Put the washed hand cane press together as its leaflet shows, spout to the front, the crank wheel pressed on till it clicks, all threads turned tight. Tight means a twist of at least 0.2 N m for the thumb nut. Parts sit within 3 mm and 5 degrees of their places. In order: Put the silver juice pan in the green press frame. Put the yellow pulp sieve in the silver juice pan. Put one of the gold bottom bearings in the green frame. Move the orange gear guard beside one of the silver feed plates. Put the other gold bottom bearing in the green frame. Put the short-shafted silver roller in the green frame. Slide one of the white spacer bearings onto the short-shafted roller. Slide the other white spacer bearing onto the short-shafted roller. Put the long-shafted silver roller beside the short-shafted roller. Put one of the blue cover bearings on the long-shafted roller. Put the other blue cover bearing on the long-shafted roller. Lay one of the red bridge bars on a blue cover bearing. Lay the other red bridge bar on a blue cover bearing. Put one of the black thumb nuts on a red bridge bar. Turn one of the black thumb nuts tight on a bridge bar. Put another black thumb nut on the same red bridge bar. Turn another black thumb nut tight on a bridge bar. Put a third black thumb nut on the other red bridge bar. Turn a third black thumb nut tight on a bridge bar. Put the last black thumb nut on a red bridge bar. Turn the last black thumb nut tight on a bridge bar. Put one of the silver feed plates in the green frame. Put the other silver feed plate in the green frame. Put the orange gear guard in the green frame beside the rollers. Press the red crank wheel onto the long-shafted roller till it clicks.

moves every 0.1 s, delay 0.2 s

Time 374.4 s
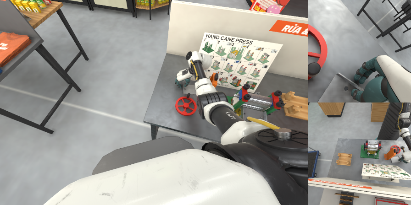C561 R549680382518598502402518509018t515530625i524563625m506563625r490541566l479539560e555609306

Rt500506500i500494500m500495500
Rt500506500i500494500m500495500
Rt500505500i500494500m500495500
Ri500494500m500495500
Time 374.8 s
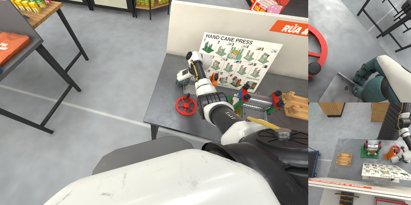C561 R549680382518598502402518509007t515536625i524558626m506558625r490541566l479539560e555609306

Rt500500499i500495499m500495500
Rt502519493i498491496m499493496r500500499l500500499
R500497499t505536482i496484492m498486491r500500497l500500497
R500489499t507547471i494480489m498482487l501500497
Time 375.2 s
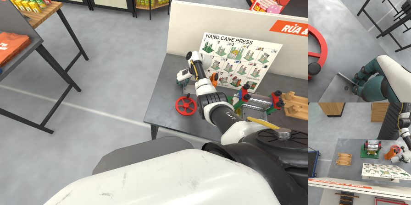C561 R549680382518598502402518509001t515537625i524553626m507553626r490541566l479539560e555609306

R499479499r500500497
R499472499i492480489r500500497l501501497
R499471498i493479488
R499480498r500500497
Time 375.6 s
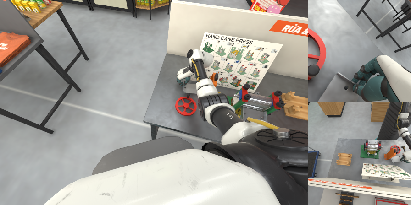C561 R549675382518598502402518509000t515540624i525552625m506553624r490540562l479539557e556610304

Rr500501497l500500498
hold
R500498499500500499500r500501497l500500498
hold
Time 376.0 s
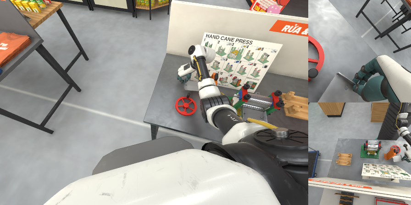C561 R549669382518598502402518509000t515541624i524552625m506553624r490541559l479540554e558611303

R499495500
R496482504499500499500r499501499l500501499
R494467510499501499500
R497454517499502499500
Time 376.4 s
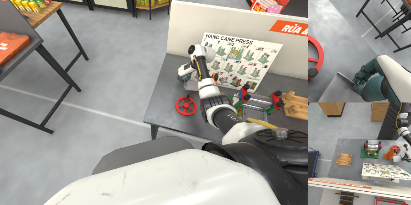C561 R549668382519598502402518509000t515541624i524552625m506553624r490541557l479540552e557611303

R504447522498502499500
R515444525498503499500t506544472r500501499l500501499
R524447524498503499500
R533449519498503499500
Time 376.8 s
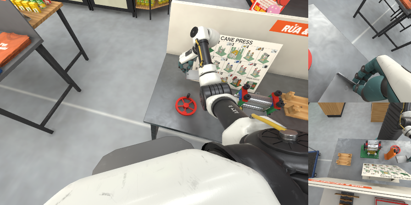C561 R550648391519598500402519511000t515541624i524552625m506553624r490542556l478541551e556603312

R539451512499503499500
R545457500499504499500
R550463489500504499500
R552474477500504499500
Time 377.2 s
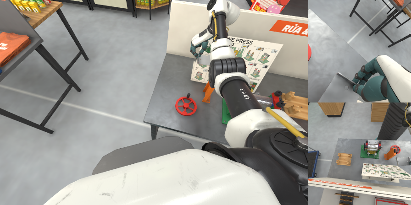C561 R565628398520598496403520515000t515541624i524552625m506553624r490543556l478542551e560584322

R551486469500503499500
R551497464500503499500
R549507463500503500500
R547516464500503500500
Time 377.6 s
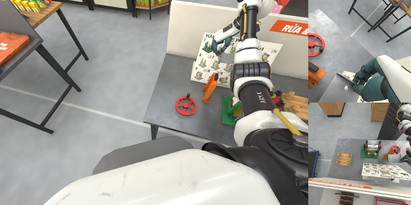C561 R588619389521598496404521520000t515541624i524552625m506553624r490543556l478542551e576583317

R546522467
R546527470500502500500
R544530473500502500500
R536531474
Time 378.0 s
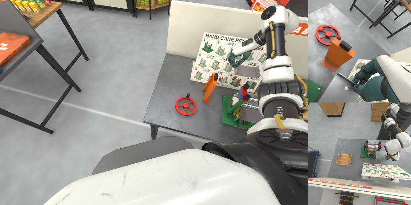C561 R610628375520598495405521524000t515541624i524552625m506553624r490543556l478542551e595586302

R525529475500501499500
R510523477
R498516479
R495507486
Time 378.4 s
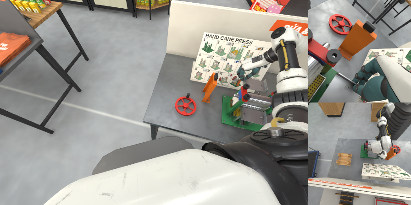C561 R624642364520598495406520526000t515541624i524552625m506553624r490543556l478542551e603586293

R497500494
hold
R498498499500500500500
hold
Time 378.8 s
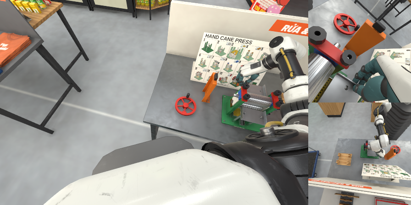C561 R623646360520598495406521526000t515541624i524552625m506553624r490543556l478542551e608586286

hold
hold
hold
R498497498
hold
